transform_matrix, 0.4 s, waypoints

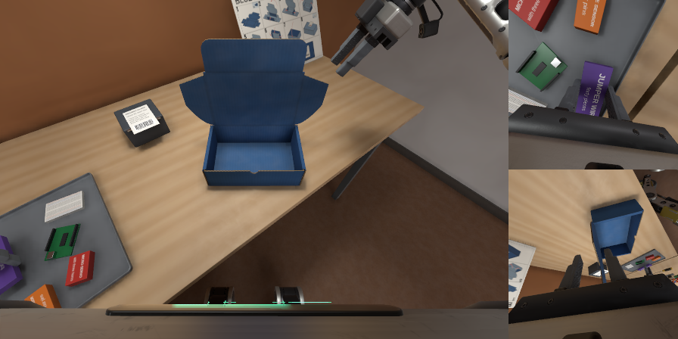R 561 -194 253, 0 50 -87, -100 0 0, 40. L 170 517 40, -6 -6 -100, -74 67 0, 43. Base. Head 0 55. Camera 112 0 477, 57 0 -82, 0 -100 0
right matrix: -0.001 -1.000 -0.001 0.561 -0.867 0.000 0.499 -0.194 -0.499 0.001 -0.867 0.253; gripper: 0.040
left matrix: -0.666 -0.744 -0.059 0.170 -0.741 0.668 -0.062 0.517 0.085 0.002 -0.996 0.040; gripper: 0.043
base: 0.000 0.000 0.000
head: 0.001 0.959

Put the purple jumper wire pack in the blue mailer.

right matrix: -0.001 -1.000 -0.001 0.561 -0.867 0.000 0.499 -0.194 -0.499 0.001 -0.867 0.254
left matrix: -0.457 -0.889 -0.037 0.210 -0.885 0.458 -0.080 0.455 0.088 -0.004 -0.996 0.118; gripper: 0.033
head: 0.001 0.957
